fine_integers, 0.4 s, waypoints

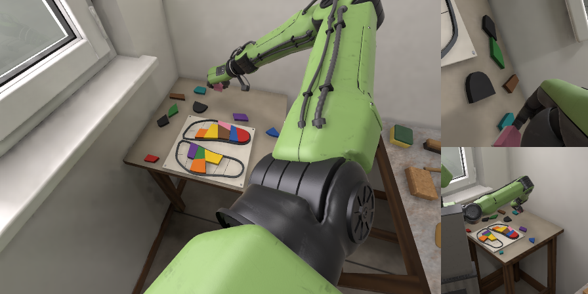R 532 -533 92, 33 -42 -85, 78 62 0, 22, tips 15 21 125, 15 73 126, 7 44 71, -10 40 63. Base. Head -49 56. Camera 99 -53 572, 37 -43 -82, -75 -66 0
53241,-53299,9234,11426,23603,-3287,2248,1493,2106,12479,1504,7304,12564,662,4403,7097,-1000,4037,6294,0,0,0,-8505,9687

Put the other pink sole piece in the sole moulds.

53077,-53497,9191,11420,23612,-3185,863,1498,2422,12445,1527,6979,12527,659,4403,7087,-1002,4035,6334,-2,0,-1459,-8439,9693
